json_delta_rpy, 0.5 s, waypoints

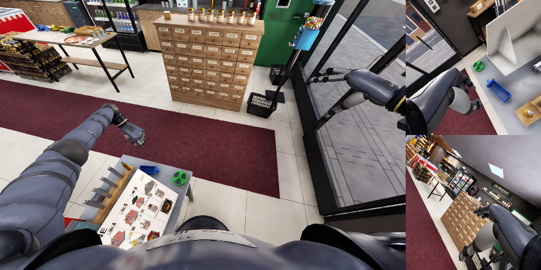R 459 -370 563, 52 24 -82, 74 35 57, 96, tips 15 -12 123, 21 106 124, 4 106 125, -13 107 122, -28 104 102. L 531 352 187, -13 5 -99, 37 93 0, 15, tips 15 -26 124, 15 -68 125, 6 -43 74, -10 -41 66, -21 -39 59. Base. Head -1 53. Camera 124 -1 825, 60 -1 -80, -2 -100 0

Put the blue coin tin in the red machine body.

{"right": {"position": {"x": 0.2, "y": 0.2, "z": 0.1}, "thumb": {"thumb_x": -0.1, "thumb_y": 0.1, "thumb_z": 0.0}, "index": {"index_x": 0.0, "index_y": -0.1, "index_z": 0.0}, "middle": {"middle_x": -0.1, "middle_y": 0.0, "middle_z": 0.0}, "ring": {"ring_x": 0.0, "ring_y": -0.1, "ring_z": 0.0}, "little": {"little_x": 0.0, "little_y": -0.1, "little_z": 0.0}}, "left": {"position": {"x": -40.2, "y": -39.7, "z": -35.1}, "rotation": {"roll": 1.3, "pitch": 3.1, "yaw": -35.5}, "grip": 0.16, "thumb": {"thumb_x": 0.1, "thumb_y": 0.7, "thumb_z": 0.1}, "index": {"index_x": -0.3, "index_y": -0.3, "index_z": 0.0}, "middle": {"middle_x": -0.1, "middle_y": -0.1, "middle_z": 0.1}, "ring": {"ring_x": 0.0, "ring_y": 1.0, "ring_z": 0.0}, "little": {"little_x": -0.4, "little_y": 0.0, "little_z": -0.7}}, "base": {"forward": 0.1, "left": 0.0, "turn_left": 0.0}}
